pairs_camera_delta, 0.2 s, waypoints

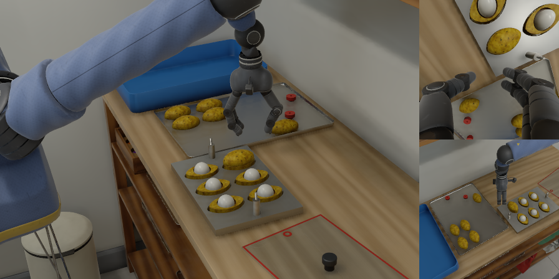R 118 -36 1885, 7 88 47, -98 -3 20, 55, tips 0 -40 177, 15 38 178, -15 38 178. Base. Camera 958, -6 -88 -47

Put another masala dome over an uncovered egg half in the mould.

position x=+7 y=-4 z=+10 rotation rx=-0.4 ry=-7.6 rz=-3.9 grip=+1 thumb thumb_x=+0 thumb_y=+0 thumb_z=+0 index index_x=+0 index_y=+0 index_z=+0 middle middle_x=+0 middle_y=+0 middle_z=+0 | base forward=+0 left=+0 turn_left=+0.0
